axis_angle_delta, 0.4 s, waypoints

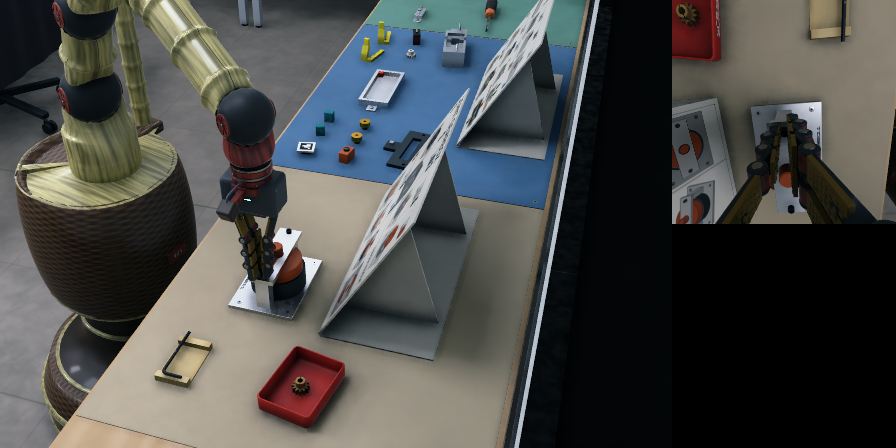R 641 -247 96, 0 0 -100, -98 -18 0, 7. Base. Camera 1268 -1044 933, -41 68 -60, 86 51 -2

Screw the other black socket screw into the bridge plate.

position: 0.0 0.0 -0.4; rotation: -0.01 0.01 -1.00 57.1; gripper: 0.5
base: 0.0 0.0 0.0
